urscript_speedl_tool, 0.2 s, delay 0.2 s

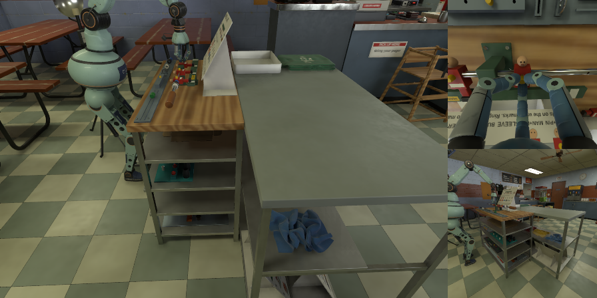R -244 393 1501, -2 100 3, 47 -2 88, 7, tips 0 -12 145, 10 6 145, -9 6 146. Base. Camera 1332, 0 56 83, 100 0 0

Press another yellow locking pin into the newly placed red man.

speedl(in_tool([0.000, 0.000, 0.000, 0.00, 0.00, 0.00]), a=5)
rq_move(245)
set_thumb([0.000, -0.032, 0.015])
set_index([0.041, 0.024, 0.022])
set_middle([-0.043, 0.029, 0.025])
set_base([0.000, 0.000, 0.00])
